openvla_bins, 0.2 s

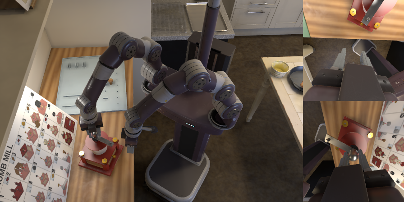R -264 150 1238, -1 62 78, -97 19 -16, 31. L -90 197 1185, -11 60 79, 9 -79 61, 46. Base. Camera 1292, 0 -62 -78

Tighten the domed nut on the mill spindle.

128 128 128 129 71 58 84 105 124 132 134 126 175 125 128 128 128
